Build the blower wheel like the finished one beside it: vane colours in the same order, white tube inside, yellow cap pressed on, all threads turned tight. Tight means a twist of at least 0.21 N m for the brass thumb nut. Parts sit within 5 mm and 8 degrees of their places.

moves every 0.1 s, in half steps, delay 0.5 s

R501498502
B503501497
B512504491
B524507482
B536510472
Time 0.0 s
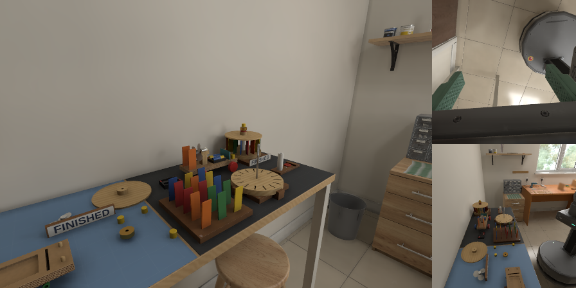C516 R545495203500600500550500587110e619410252

B546513464
B554515459
B559516455
B562516452
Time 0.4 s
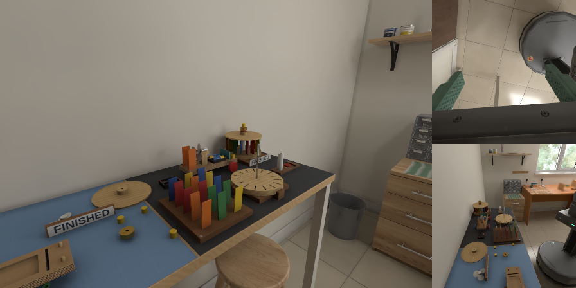C516 R542495205500600500552500586110e617410253

B562516452
R502500504 B560516454
B555515457
B548513462
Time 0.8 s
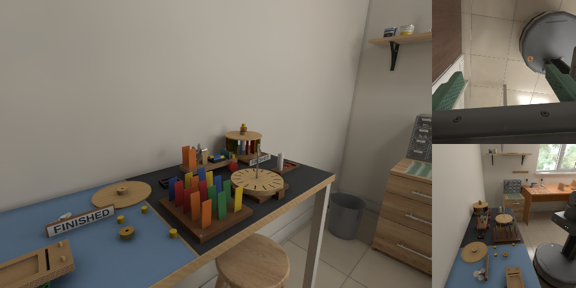C516 R515495223500600500561500579110e597410261

B538511469
B528508478
B516505488
hold
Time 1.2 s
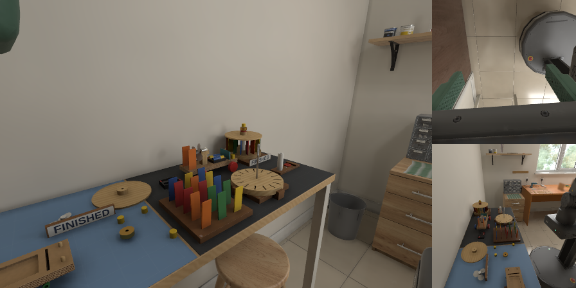C516 R484495251500600500571500570110e572410277

hold
hold
hold
hold
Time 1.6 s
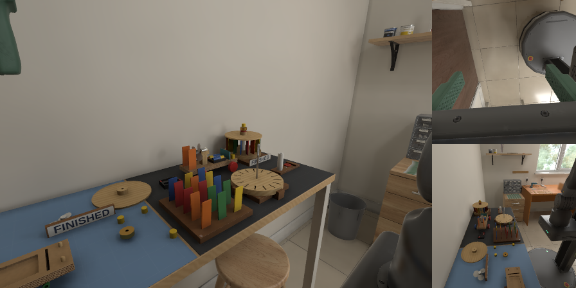C516 R469495269500600500577500564110e556410289

hold
hold
R508502516500500500497
R516506535500500500488
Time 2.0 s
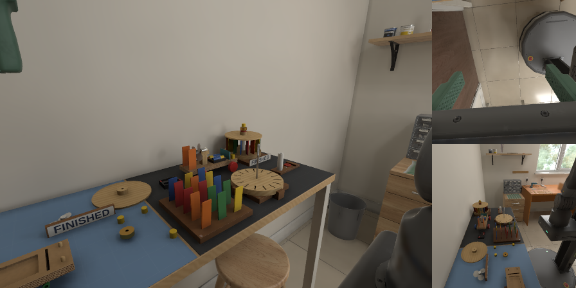C516 R469495269500600500577500564110e555410290

R529510564
R542516589500500500479
R549518605
R552520611500500500490
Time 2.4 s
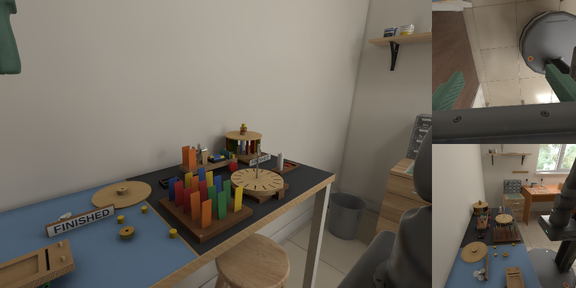C516 R469495270500600500577500564110e555410290

R552520611
R553520612502498499490
R551520613
R551520613501500502490
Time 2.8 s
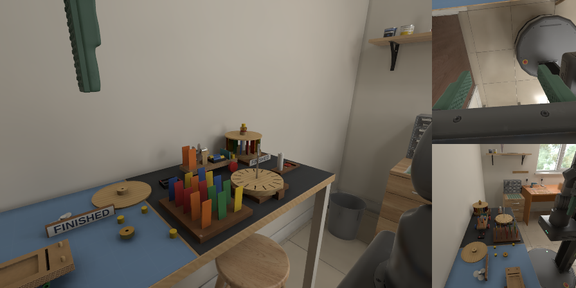C516 R476498285500600500577500564089e561409294

R551522613
R553522612502500499490
R551520613
R551520613502498499490
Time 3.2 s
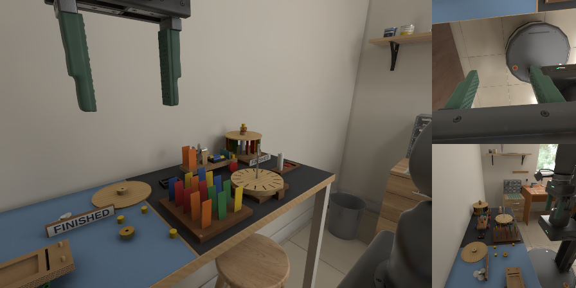C516 R486503309500600499577500564069e570408299

R551522613
R551522613502500499491
R552520615
R551520613502500499491
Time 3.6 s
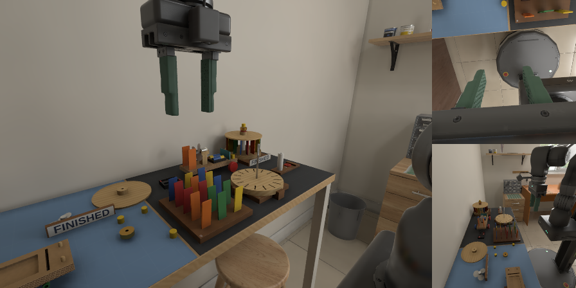C516 R497508333500600499577501564049e574408300

R548520608
R543518599502498499497
R533514575
R521508548
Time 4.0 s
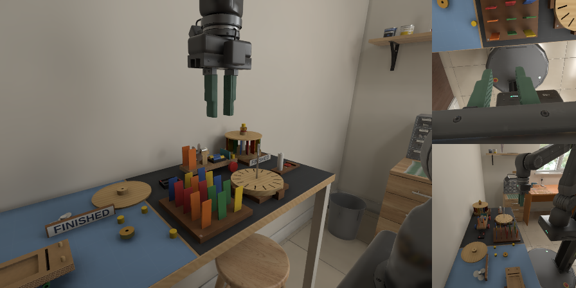C516 R508512357500600499576501565030e569408303

R509502522
hold
hold
hold
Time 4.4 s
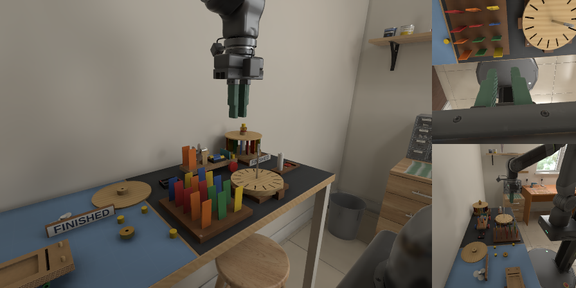C516 R518516379499600499576501565018e563409312

hold
hold
R501500497
hold
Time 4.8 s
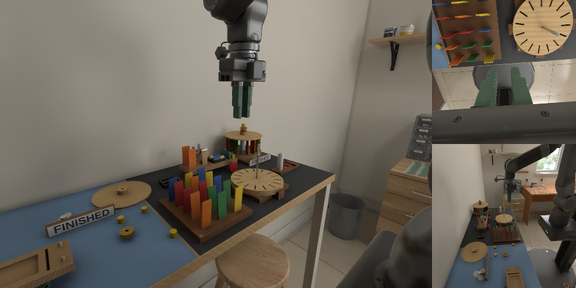C516 R520517383500600499576501565018e561410316

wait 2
R496504497500510500500
R490512494500524500500
R478526489500544500500
R468540487502564499500
R460548485502578499500
R457552482501586502500
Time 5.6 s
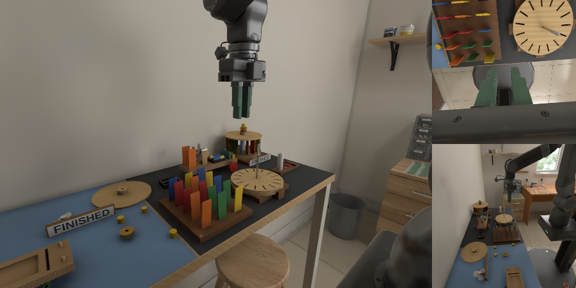C516 R520517383500600499576500565018e561410316

R456552480501588502500
R457552479501590502500
R458554481500590500500
R459556483500586500500
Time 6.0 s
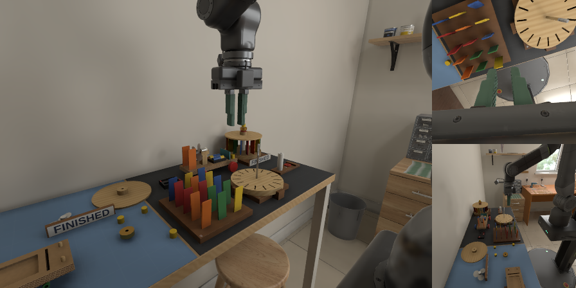C516 R515523381500600500592500539018e557411318

R463560486501574502500
R471562488501558502500
R485552492501534502500
R495536496501514502500
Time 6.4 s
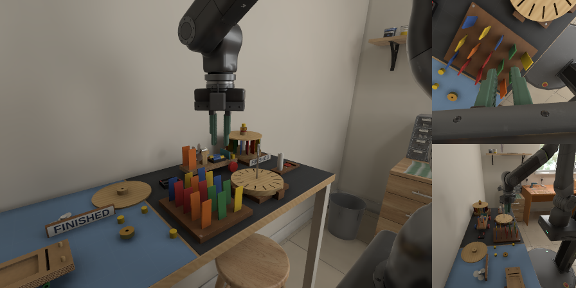C516 R506534377500600500597500475018e548414322

R501516497
R504504498498500501500
hold
R502498499500500500500
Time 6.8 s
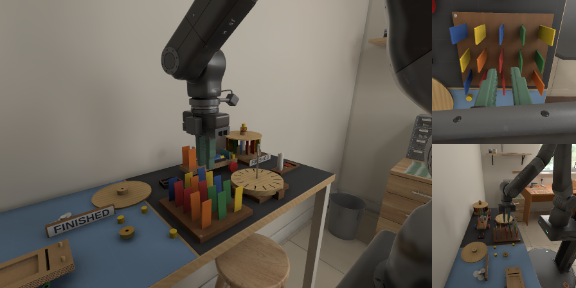C516 R498547374501600500569500428018e537419327

hold
hold
hold
hold
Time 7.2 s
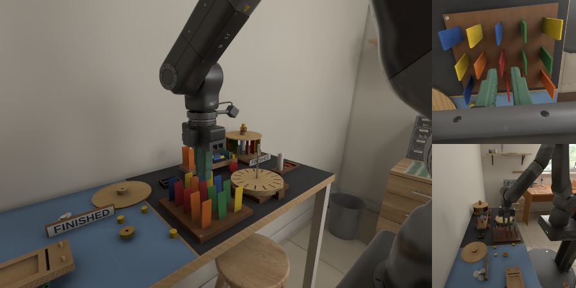C516 R497552374500600500565500424018e533421329

hold
R503498501
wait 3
R501514497
R501528497
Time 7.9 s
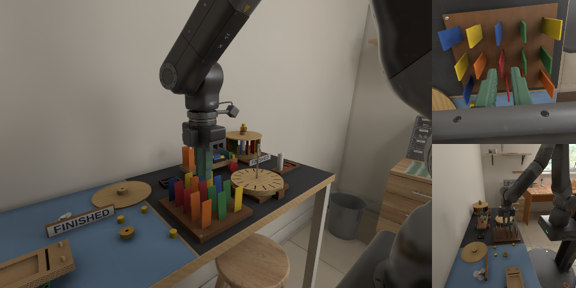C516 R497552374500600500565500424018e533421329

R502534499
R502532499500500500482
R500520500
hold
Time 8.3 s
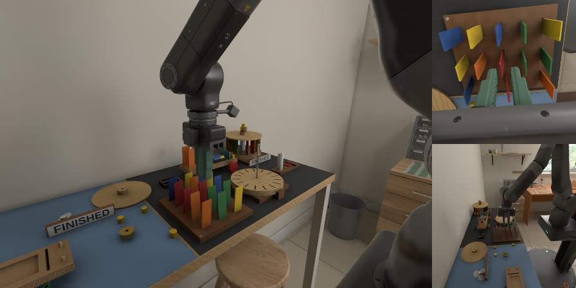C516 R497553374500600500565500424018e533421329

R502498499
R502494499
R502482499
R502464499
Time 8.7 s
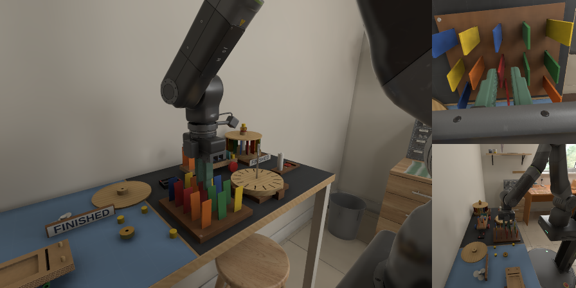C516 R497560374501600500565500424018e529424332

R502434499
R504408503
R518400517
R534412539
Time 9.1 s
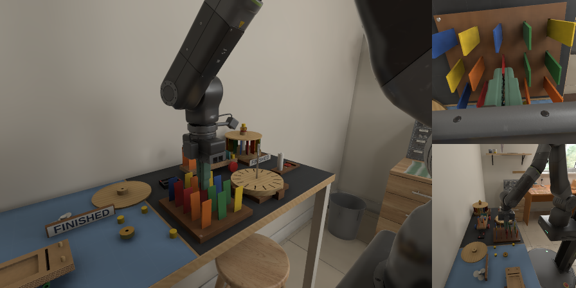C516 R497559374500600500565500424002e529425332

R552446565
R568480586
R575496596
R577498595
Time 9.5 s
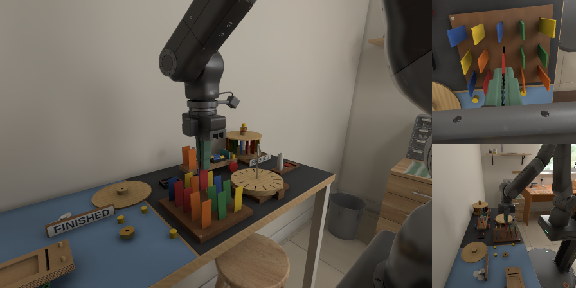C516 R497544374500600500565500424002e537419327

R579496594
R582496590
R593498573
R602502552
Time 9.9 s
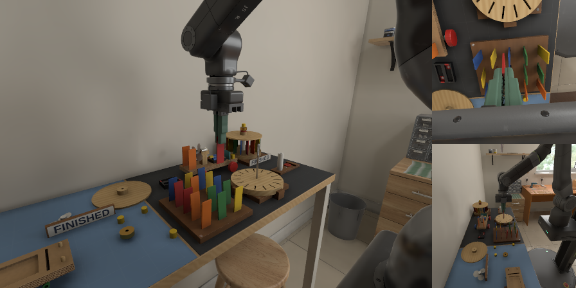C516 R509534390500600500565500424002e546416328

R603518527
R591540511
R556560500
R519570497
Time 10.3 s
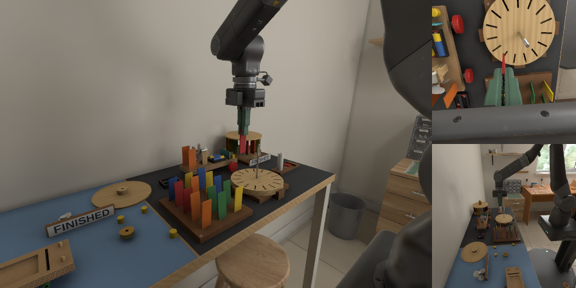C516 R527534410500600500565500424002e550418339

R501562497
R499542498
R499518498
hold
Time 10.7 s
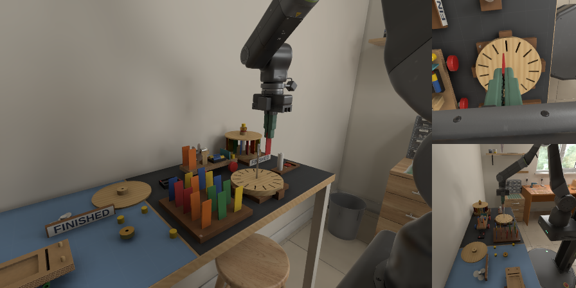C516 R547540416500600500565500424002e557420345

R501500497
hold
hold
R499502498
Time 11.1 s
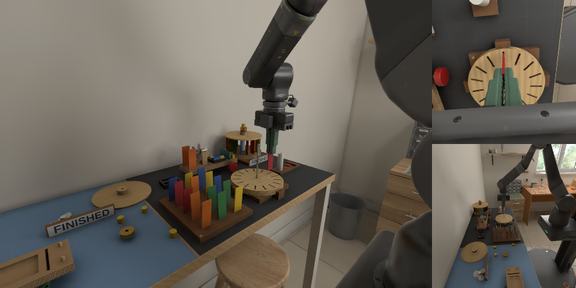C516 R548551416500600500565500424002e555424353

R499508498
R499510498
R501510497
R500508496
